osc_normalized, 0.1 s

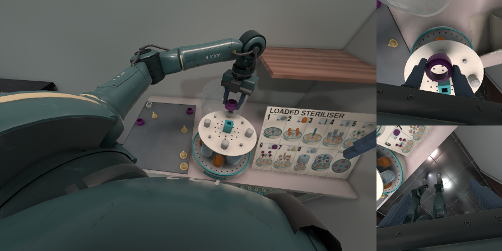R 404 -214 357, 0 0 -100, 0 -100 0, 110. L 524 143 270, 0 0 -100, -1 -100 0, 47. Base. Head 36 49. Camera 92 46 596, 53 39 -75, 59 -80 0

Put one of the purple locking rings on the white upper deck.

[0.000, 0.000, 0.000, 0.000, 0.000, 0.000, -1.00, -0.002, -0.007, -0.006, 0.000, 0.000, 0.000, 0.23, 0.000, 0.000, 0.000, 0.000, 0.000]
